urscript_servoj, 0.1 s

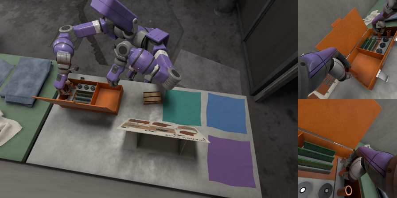R joints 127 36 -78 91 -117 75 -131, 653 -101 70, 3 3 -100, 99 14 3, 17, tips 16 29 124, 24 60 125, 6 63 125, -10 43 56. L joints 138 54 -62 125 83 -104 67, 463 169 183, -1 0 -100, -100 0 1, 12, tips 14 -33 124, 23 -60 125, 6 -59 126, -11 -43 56. Torso joints 270. Base. Camera 759 624 955, -38 -27 -89, -59 81 1
servoj([2.2156, 0.6225, -1.3638, 1.5875, -2.0374, 1.3064, -2.2904]) # right
rq_move(209) # right
set_thumb([0.016, 0.029, 0.124]) # right
set_index([0.024, 0.060, 0.125]) # right
set_middle([0.006, 0.063, 0.125]) # right
set_ring([-0.010, 0.043, 0.056]) # right
servoj([2.4099, 0.9460, -1.0877, 2.1893, 1.4399, -1.8150, 1.1646]) # left
rq_move(224) # left
set_thumb([0.014, -0.033, 0.124]) # left
set_index([0.023, -0.060, 0.125]) # left
set_middle([0.006, -0.059, 0.126]) # left
set_ring([-0.011, -0.043, 0.056]) # left
set_torso([0.270])
set_base([0.000, 0.000, 0.0000])

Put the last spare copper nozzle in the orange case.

servoj([2.2257, 0.6201, -1.3592, 1.5830, -2.0284, 1.3151, -2.2959]) # right
set_thumb([0.017, 0.029, 0.125]) # right
set_index([0.024, 0.061, 0.125]) # right
rq_move(254) # left
set_thumb([0.015, -0.045, 0.121]) # left
set_index([0.022, -0.053, 0.122]) # left
set_middle([0.006, -0.054, 0.125]) # left
set_base([0.000, 0.000, 0.0001])
